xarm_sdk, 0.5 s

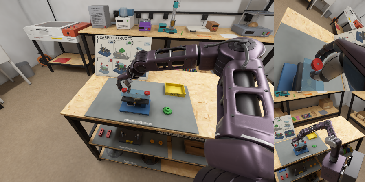R 534 -146 129, 0 0 -100, 87 50 0, 31, tips 12 17 104, 20 61 106, 6 61 105, -9 34 51, -18 34 46. Base. Head -24 42. Camera 127 -36 493, 68 -30 -67, -40 -92 0
arm.set_servo_cartesian([534.2, -145.6, 129.2, -179.8, 0.0, 119.9])
arm.set_gripper_position(331)
arm.move_thumb(12.1, 17.3, 104.4)
arm.move_index(20.1, 61.5, 105.8)
arm.move_middle(5.5, 61.0, 104.8)
arm.move_ring(-8.6, 34.3, 51.1)
arm.move_little(-18.4, 33.6, 45.9)
base.move(0.0, 0.0, 0.0)
head.move(-23.7, 41.7)

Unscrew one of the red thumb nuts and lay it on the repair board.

arm.set_servo_cartesian([535.5, -145.0, 129.6, -179.9, 0.3, 60.4])
arm.set_gripper_position(339)
arm.move_thumb(12.2, 17.0, 104.5)
arm.move_index(20.1, 62.1, 105.2)
arm.move_middle(5.5, 62.0, 104.8)
arm.move_ring(-8.6, 34.2, 54.2)
arm.move_little(-18.2, 33.1, 49.1)
base.move(0.0, -0.1, 0.0)
head.move(-23.5, 41.8)
